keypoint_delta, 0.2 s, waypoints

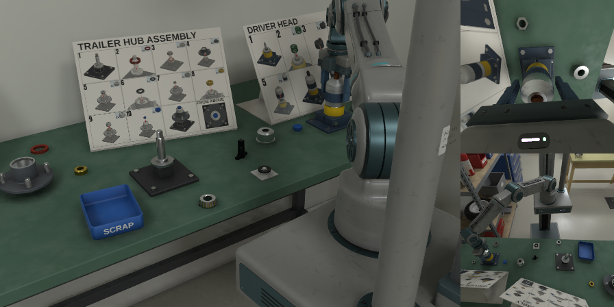R 292 553 1399, 0 100 0, 58 0 -81, 74. Camera 648, -1 47 88, 100 2 0

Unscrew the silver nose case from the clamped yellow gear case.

R500500500544501517456501483
